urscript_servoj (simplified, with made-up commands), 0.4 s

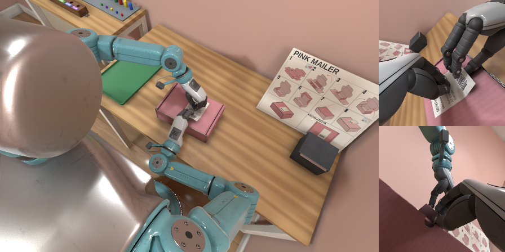R joints 47 21 -105 108 -64 -97 100, 434 -22 898, 88 7 -47, 46 4 88, 9, tips 15 34 124, 21 58 125, 5 58 125. L joints 79 21 -86 85 89 -52 -28, 485 -19 890, 1 0 -100, -8 100 0, 0, tips 15 -43 124, 22 -50 125, 4 -48 124. Torso joints 302. Base. Camera 112 -226 1553, 39 24 -89, 56 -83 2
right: servoj([0.8258, 0.3676, -1.8398, 1.8921, -1.1232, -1.6915, 1.7438])
right: rq_move(232)
right: set_thumb([0.015, 0.034, 0.124])
right: set_index([0.021, 0.058, 0.125])
right: set_middle([0.005, 0.058, 0.125])
left: servoj([1.3854, 0.3697, -1.5026, 1.4843, 1.5609, -0.9021, -0.4851])
left: rq_move(255)
left: set_thumb([0.015, -0.043, 0.124])
left: set_index([0.022, -0.050, 0.125])
left: set_middle([0.004, -0.048, 0.124])
set_torso([0.302])
set_base([0.000, 0.000, 0.0000])

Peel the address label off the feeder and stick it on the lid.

right: servoj([0.8187, 0.3733, -1.8430, 1.9373, -1.1377, -1.7118, 1.7072])
right: rq_move(255)
right: set_thumb([0.016, 0.034, 0.125])
left: servoj([1.3774, 0.3694, -1.5069, 1.4798, 1.5586, -0.8985, -0.4918])
left: set_thumb([0.017, -0.052, 0.120])
left: set_index([0.020, -0.045, 0.122])
left: set_middle([0.004, -0.046, 0.123])
